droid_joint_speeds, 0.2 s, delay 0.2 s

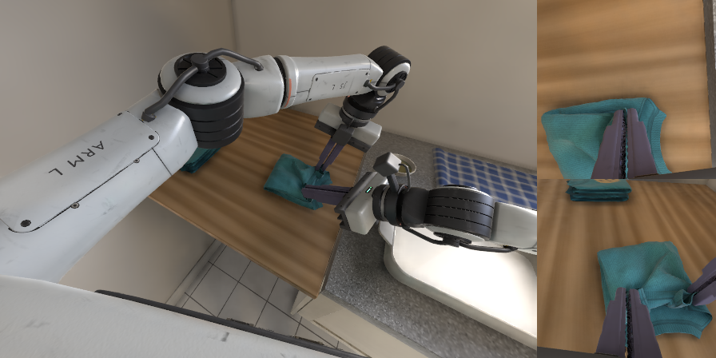R joints 80 57 -94 133 -133 36 38, 435 -29 44, 46 68 -58, 83 -56 0, 4. L joints 99 -18 -102 40 -82 94 -142, 537 -60 40, 6 19 -98, -31 -93 -20, 4. Torso joints 337. Base. Head 12 49. Camera 147 16 403, 65 13 -75, 20 -98 0

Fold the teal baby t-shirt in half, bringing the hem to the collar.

[-0.04, -0.04, 0.01, -0.01, -0.06, 0.02, 0.04, 0.97, -0.03, 0.01, 0.04, -0.03, 0.02, -0.05, -0.02, 0.97, 0.000, 0.000, 0.000, 0.00, 0.00, 0.00]
